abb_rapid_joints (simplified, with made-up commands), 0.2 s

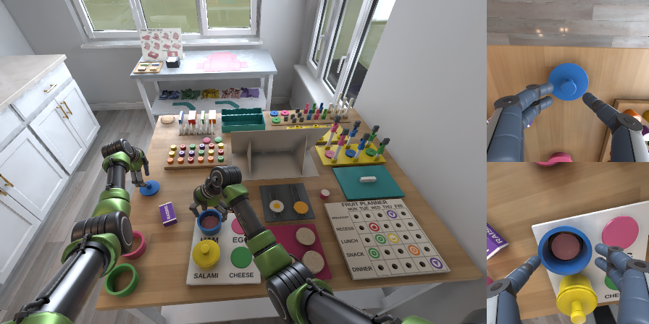R joints -27 27 80 -148 82 -52, 576 101 948, 0 0 -100, -14 -99 0, 82, tips 0 -50 146, 12 49 147, -12 49 147. L joints 16 48 43 15 -53 157, 776 396 942, 0 0 -100, 100 -4 0, 44, tips 0 31 145, 12 -30 147, -12 -30 147. Torso joints 683. Base. Camera 117 -1 1691, 70 -3 -71, -5 -100 0
T_ROB_R: MoveAbsJ [-27.3,27.2,79.9,-147.9,82.4,-51.9], v10, fine, tool0;
T_ROB_R: g_MoveTo 81.6;
T_ROB_R: Set_thumb [0.0,-50.1,145.6];
T_ROB_R: Set_index [11.5,48.6,146.7];
T_ROB_R: Set_middle [-11.5,48.7,146.7];
T_ROB_L: MoveAbsJ [15.9,47.6,43.4,14.9,-53.1,156.7], v10, fine, tool0;
T_ROB_L: g_MoveTo 43.8;
T_ROB_L: Set_thumb [0.0,31.0,145.4];
T_ROB_L: Set_index [11.5,-29.8,146.5];
T_ROB_L: Set_middle [-11.5,-30.0,146.5];
Set_torso [682.7];
Set_base [0.0,0.0,0.0];

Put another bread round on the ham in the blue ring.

T_ROB_R: MoveAbsJ [-23.4,22.8,88.4,-147.8,86.3,-50.4], v200, fine, tool0;
T_ROB_R: g_MoveTo 82.2;
T_ROB_R: Set_thumb [0.0,-49.9,145.6];
T_ROB_R: Set_index [11.5,49.6,146.7];
T_ROB_R: Set_middle [-11.5,49.7,146.7];
T_ROB_L: MoveAbsJ [15.9,47.5,43.7,14.8,-53.2,156.8], v10, fine, tool0;
T_ROB_L: g_MoveTo 44.0;
T_ROB_L: Set_thumb [0.0,31.8,145.5];
T_ROB_L: Set_index [11.5,-29.8,146.6];
T_ROB_L: Set_middle [-11.5,-29.9,146.6];
Set_base [-0.1,-0.2,0.0];
